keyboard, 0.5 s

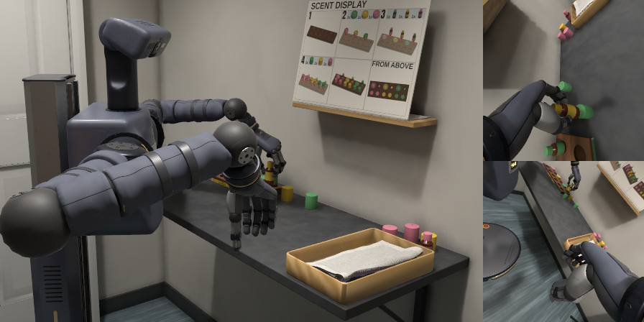R 9 369 930, 0 100 0, 32 0 95, 62, tips 15 9 125, 21 85 125, 4 85 126, -13 86 122, -27 88 109. L 93 433 1638, 12 97 21, -88 1 47, 23, tips 15 -30 124, 23 -67 125, 6 -68 125, -10 -42 56, -22 -42 51. Base. Camera 1342, 0 24 97, 100 -1 0

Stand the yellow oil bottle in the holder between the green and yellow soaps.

L> a43 f3 w74 e5 x15
